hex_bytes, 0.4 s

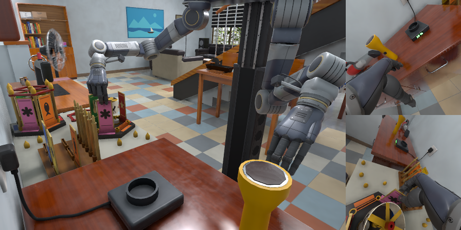R -288 276 846, 3 100 -7, 22 -7 -97, 0, tips 15 40 124, 24 54 126, 6 54 125, -10 42 56, -22 42 51. L 266 287 432, 0 100 0, 78 0 63, 96, tips 15 12 123, 21 -106 124, 4 -106 125, -13 -107 122, -28 -104 102. Base. Camera 1181, 0 37 93, 100 -1 0

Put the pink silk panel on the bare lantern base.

7FD80680A800800800F097F673183881A891829801877818800800800800800800800800800800800800000800800800800800800800800800800800800800800800800800800
